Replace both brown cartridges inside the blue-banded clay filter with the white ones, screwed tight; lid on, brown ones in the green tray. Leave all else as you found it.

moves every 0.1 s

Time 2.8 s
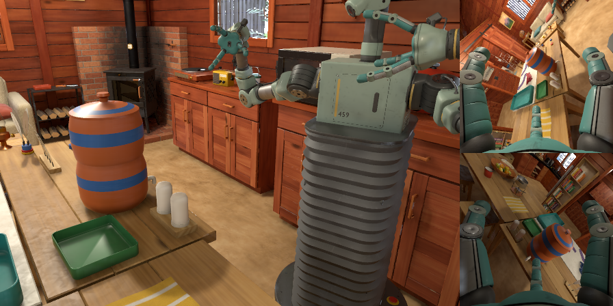C521 R497524576475520405403488523142t500418647i571541647m429541647e528578648 L582516458420514558559537572142t500582647i571459647m429459647e656573422

R502499500 L502499500
B501498499
B503492497
B507484493
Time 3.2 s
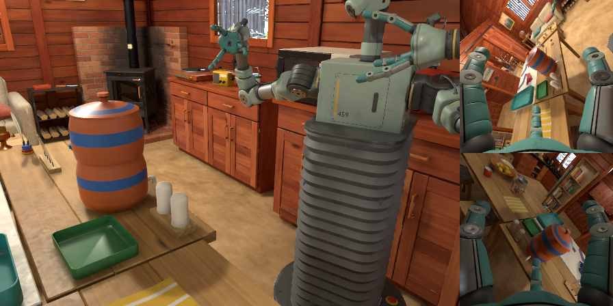C521 R497524576475520405404488523142t500418647i571541647m429541647e527579648 L582516458420514558559537572142t500582647i571459647m429459647e655573423

R498500502 B511476489
L495499503 B515468485
B517461482
B520454480
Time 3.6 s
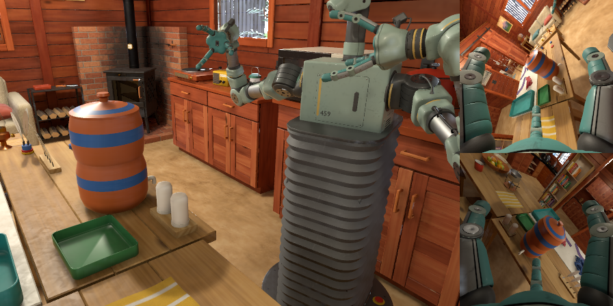C521 R482524585470520407405488528142t500418647i571541647m429541647e518578654 L561517463423514562562537569142t500582647i571459647m429459647e636573423

B522448477
B525443474
B526439472
B528435471
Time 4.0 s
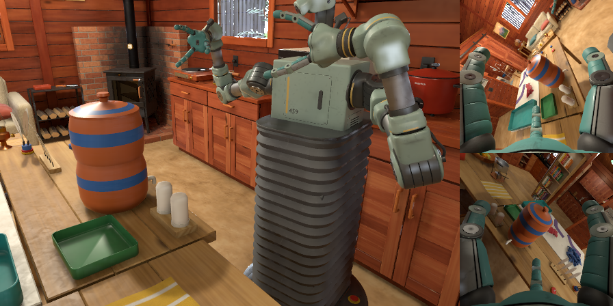C521 R463524598464520409407488534142t500418647i571541647m429541647e502578666 L534516471427514567567537565142t500582647i571459647m429459647e603573427

B529433470
B529431469
B529431469
B529431469
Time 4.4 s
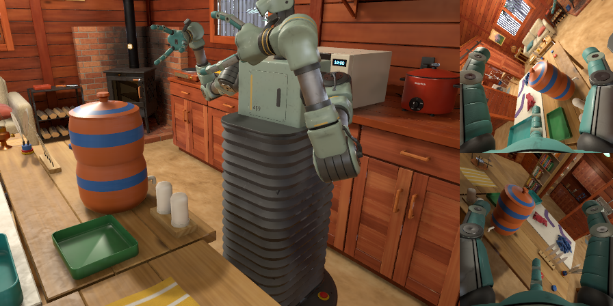C521 R434524620456520413410488543142t500418647i571541647m429541647e482578681 L493516487434514574573537558142t500582647i571459647m429459647e563573435

B529433470
B528436471
B526440473
B524444475
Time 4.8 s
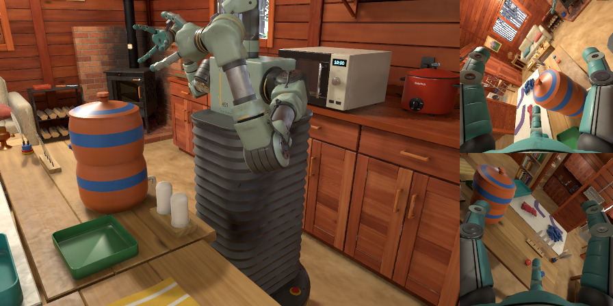C521 R413524640449520416414488550142t500418647i571541647m429541647e466579698 L460517503440514579577537552142t500582647i571459647m429459647e525573446

B522449477
B520455479
B517462482
B513470486
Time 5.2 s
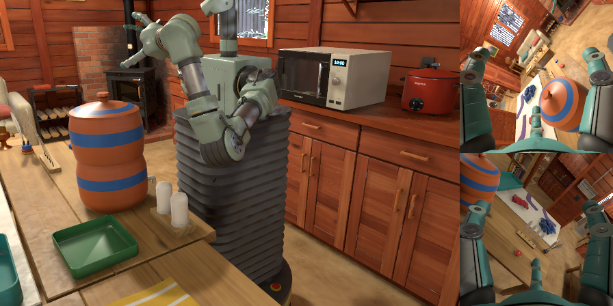C521 R399524656444520419417488555142t500418647i571541647m429541647e454578711 L439516516445515582580537547142t500582647i571459647m429459647e499573455

B510477490
B506485494
B503493497
R502498499
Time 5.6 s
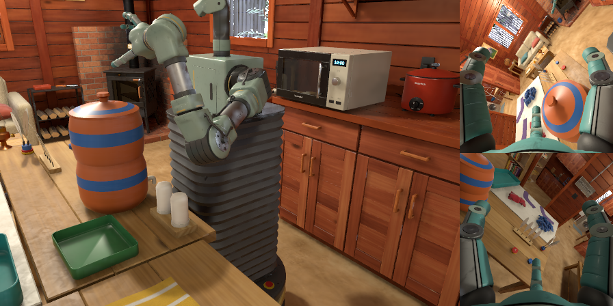C521 R396524660443520420418488556142t500418647i571541647m429541647e450578716 L433516520446514583581537546142t500582647i571459647m429459647e490573459

hold
hold
hold
hold
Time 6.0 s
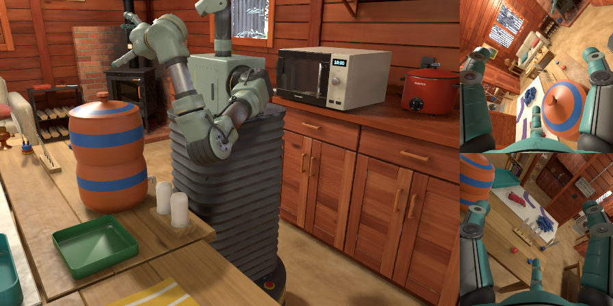C521 R396524660443520420418488556142t500418647i571541647m429541647e451578715 L434516519446514583581537546142t500582647i571459647m429459647e489573459

hold
hold
hold
R501496481502500495500t500503500i497499500m503498500 L504500499499500499500t500497500i497502500m503502500
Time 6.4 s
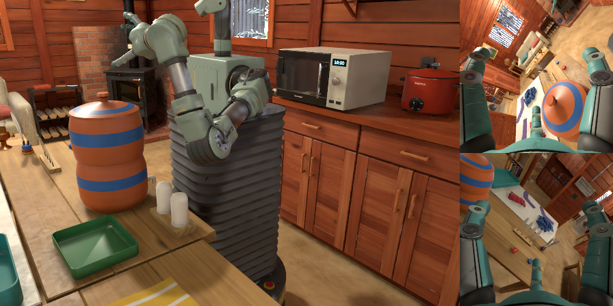C521 R396524660443520420418488556142t500418647i571541647m429541647e451578715 L433516519446514583581537546142t500582647i571459647m429459647e489573459

R498494463504501490500t500512500i490494500m510494500 L506501498498499497500t500488500i490506500m510506500
R496492442506501486500i490494500m510494500 L508501498497499495500t500488500i490506500m510506500
R496491429506502484500t500510499i491495499m509495499e447447499 L510502497496498493500t500490500i491505500m509505500
R497490422506502484500t500506500i491495500m509495500 L512503496495498492500t500494500i490505500m510505500
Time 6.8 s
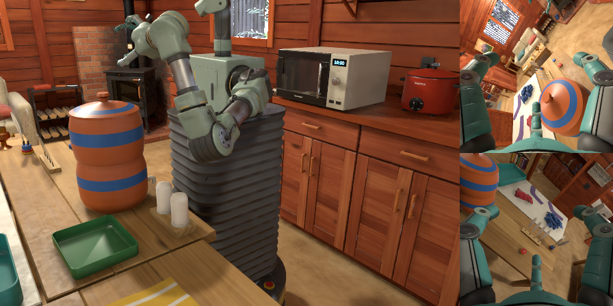C521 R394522643445533423418497557119t500432647i558534647m442534647e442568717 L435517519446520582582534546120t500568647i559466647m441466647e491570458

R498490419506502484500t500505500i490494500m510494500 L513503496494498491500t500495500i490505500m510505500
R498491418506502485500t500505500i490494500m510494500 L514504496493497490500t500495500i491506500m509506500
R499493417505503486500t500507500i490494500m510494500 L516504496492497489500t500494500i491506500m509506500
R500494417505503486500t500508500i490494500m510494500 L517505496492496488500t500493500i490506500m510506500
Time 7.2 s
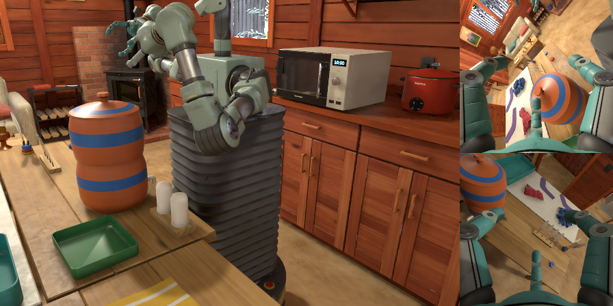C521 R393520617450547427420506559095t500440647i546527647m454526647e415547708 L439519517446532578584528546097t500561647i547473647m453473647e495565455

R502496416504503487500t500508500i490494500m510494500e409443414 L518505496491496487500t500492500i490505500m510505500
R505498416505503487500t500508500i490494500m510494500e424445408 L519506495491495487500t500491500i490506500m510506500
R507501417505503488500t500509500i490494500m510494500 L519505496491495487500t500491500i490506500m510506500
R509504418505503489500t500509500i496497500m505498500 L519505496491495488500t500492500i490506500m510506500
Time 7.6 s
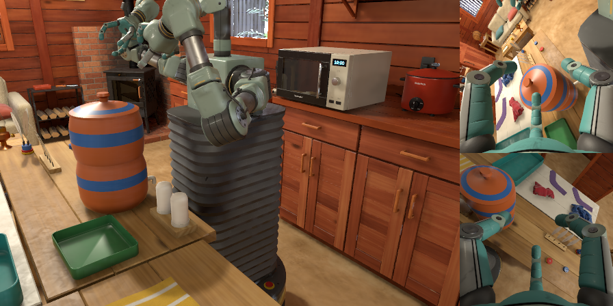C521 R394521591455557431423515562070t500451647i534520647m466520647e389530681 L444522516448547572585521548071t500550647i535480647m465480647e500557453

R510507418505503489500t500511500i496497500m504498500 L518505497491495488500t500490500i495503500m505503500
R511511419506504489500t500512500 L516505497492495489500t500488500i496502500m504502500
R512514420506504488500t500504499i492496498m507496498 L514504497493495490500t500488500
R514517421506504488500t500513496i480489493m520488493 L513504497493496492500t500492498i487507496m513507496
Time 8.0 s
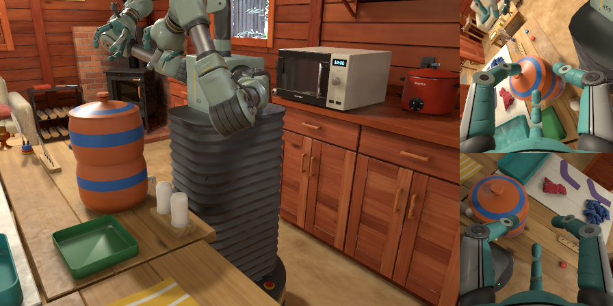C521 R397525566461567437428520566054t500461646i529516646m471517646e379518652 L449524514451558564585515551053t500536647i530483647m470483647e504550452

R515519422506505488500t500504499i495498499m504497499 L512503498494496493500t500497500i499501500m501501500
R517521423506505488500t500501501i506504502m494503502 L511503499494496493500t500499500
R517523426507505487500t500496502 L510502499495496494500
R517523432506505488500e504505423 L509502499495497494500
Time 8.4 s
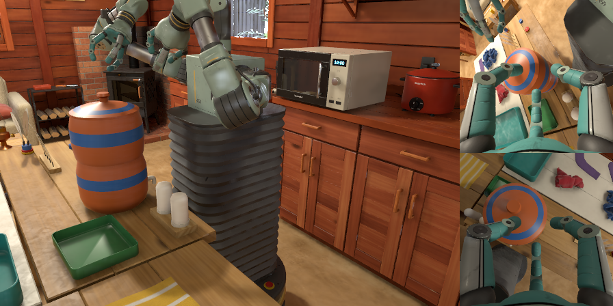C521 R401531545466575443434524571051t500465646i528516646m472516646e377514625 L452525513452565559583512554050t500534647i528484647m472484647e507545451

R516522439506505488500 L507501500496498495500
R515520449505505490500m499501500 L506501500497498496500
R513517459505504491500 L505501501497498497500
R509511474
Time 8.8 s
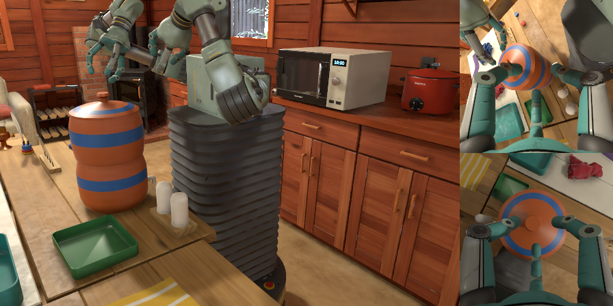C521 R406539525474583451442526577055t500464646i531518647m469518647e380516605 L454527512454570555583510555051t500534647i529484647m471484647e508542451

hold
R502501497
hold
hold
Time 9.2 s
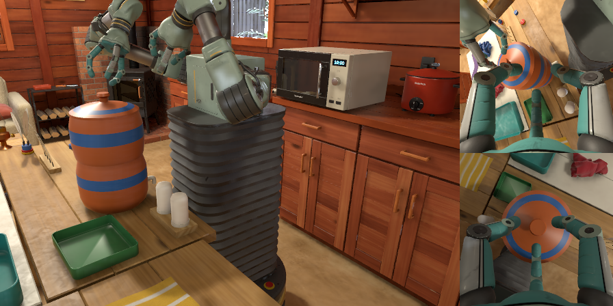C521 R407540523475584452443527577055t500464646i531518647m469518647e381516602 L454527513454571554582510556051t500534647i529484647m471484647e508542451

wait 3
R501498502 L501498502
R501497503 L501497503
hold
hold
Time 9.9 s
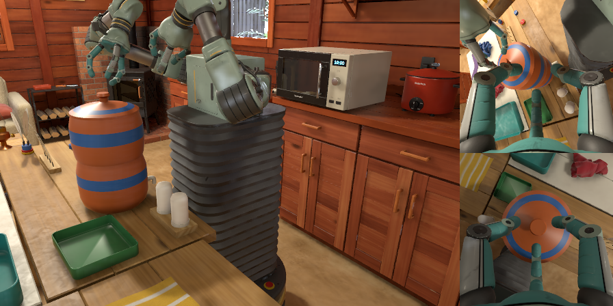C521 R407539523475584452442527577055t500464646i531518647m469518647e381516602 L455526513454571554582510556051t500534647i529484647m471484647e508541451

hold
hold
R499510501
R498521499
R497531497
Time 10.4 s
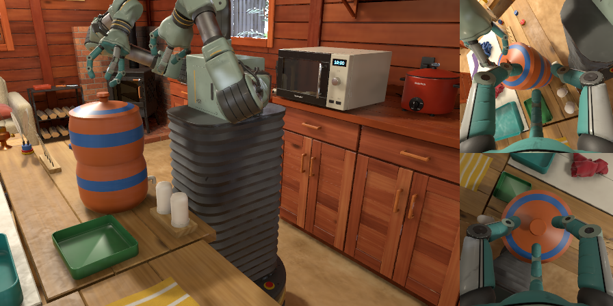C521 R407541523475584452442527577055t500464646i531518647m469518647e380518602 L455526513454571554582510556051t500534647i529484647m471484647e508541451

R496533495
R496528494
R497522495
R498514497
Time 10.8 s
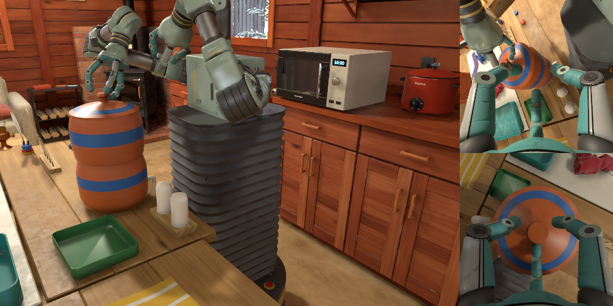C521 R406550521475584452442527577055t500464646i531518647m469518647e378524601 L454526513454571554582510556051t500534647i529484647m471484647e508541451

hold
Rm498501501
Rm496502502
hold
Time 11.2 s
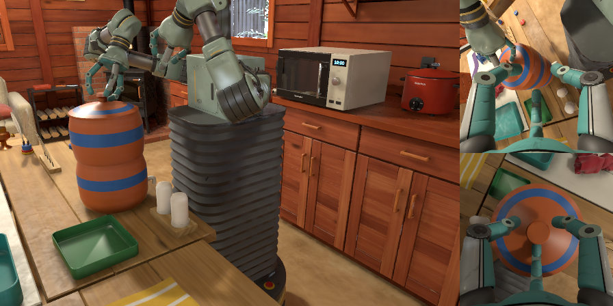C521 R405552521475584452442527577053t500464646i531518647m473516645e378525600 L455526513454571554582510556051t500534647i529484647m471484647e508541451

Rm494503502
Rm493504503
Rm492505503
Rt500504500i496498500m499501502
Ri496497500m502499502
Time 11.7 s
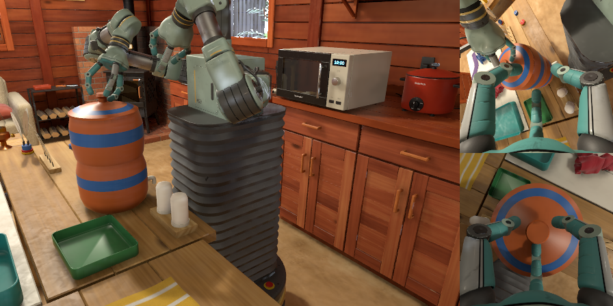C521 R405552521475584452442527577051t500465646i530518647m473516645e378525600 L455526513454571554582510556051t500534647i529484647m471484647e508541451

Rt500505500i496497500m502499501
Rt500504500i496497500m502499501
Rt500504500i496498500m503499501
Rt500504500i496498500m503499501
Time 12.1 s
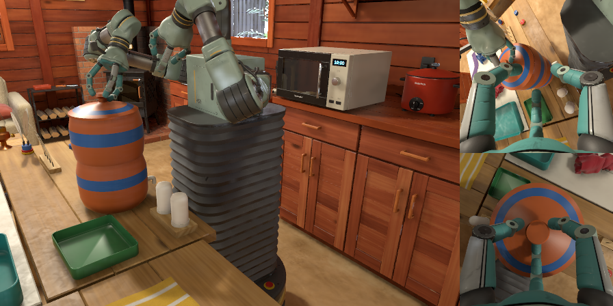C521 R405553521475584452442527577039t500471646i525514647m478513646e378525600 L455526513454571554582510556051t500534647i529484647m471484647e508541451

Rt500504500i496498500m503498501
Rt500504500i499500500m503498500
Rt500504500m499500500
Rt500504500
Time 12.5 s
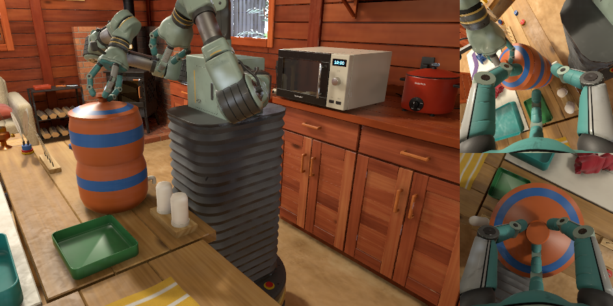C521 R405553520475584452442527577034t500476647i524514647m480512646e378525600 L455526513454571554582510556051t500534647i529484647m471484647e508541451

Rt500506498i490494496m509495496
Rt500518491i474485486m525486486
Rt500523487i468482480m530483480
Rt500522488m530483480
R501497501t500525486i466481477m533482477
R501489501t500528484i463479473m535480474
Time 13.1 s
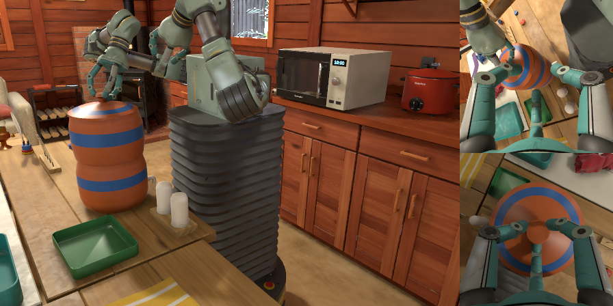C521 R405553521475584453443527577029t500478646i522512646m482510645e378525600 L454526513454571554582510556051t500534647i529484647m471484647e508541451

R500477502t500531481i460478468m537479470e503491500 L500500502500498499500
R497461506499501501500 L494507504499487496500
R492452513499502501500i460478468 L486516507499474491500
R481455531499506500500t500529482m536478469 L471526510499462484500e478489506
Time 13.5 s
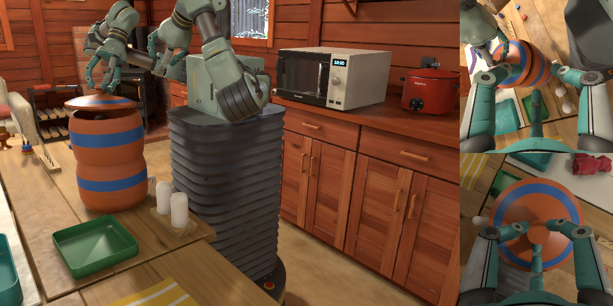C521 R405547521475585453443526578028t500479645i521513646m483511645e380520601 L454528513453572551579509561051t500534647i529484647m471484647e508540451

R469467548499509500500 L456533513499456480500e461483512
R458481562500512499500 L442536514499456476500e446479519
R452492569500514500500 L433535515499460475500e438479525
R451497571500514500500 L429534514499466474500
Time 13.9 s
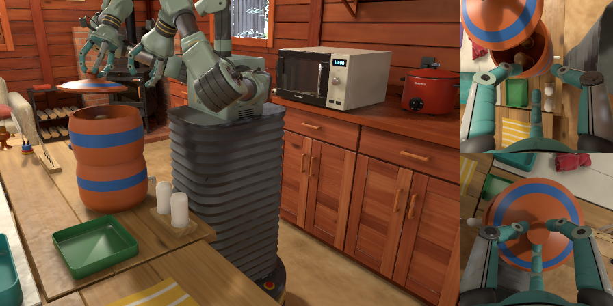C521 R393537537470584456452527584028t500479645i521513646m483511645e377516618 L437539516454585526541494591051t500534647i529484647m471484647e493534456

R453499570500515500500 L430532513499471474500
R454498570500514500500 L434528512498476476500
R454498569500515501500 L440525511498480478500
R456498567500514501500 L449520509497484481500
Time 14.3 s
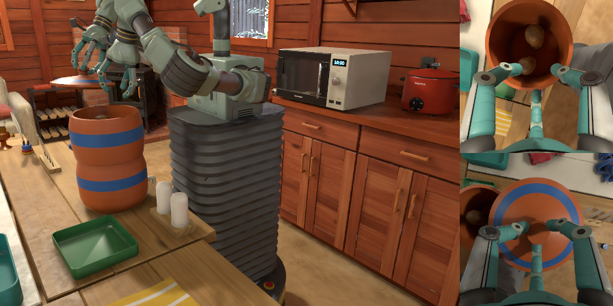C521 R379538556464584460464527589028t500479645i521513646m483511645e376519640 L418548519470594516513488598051t500534647i529484647m471484647e474528468

R459499562500513501500e507515556 L458517507498488484500
R464498555500511501500 L473511504498492490500
R470498545500510501500
R481497530
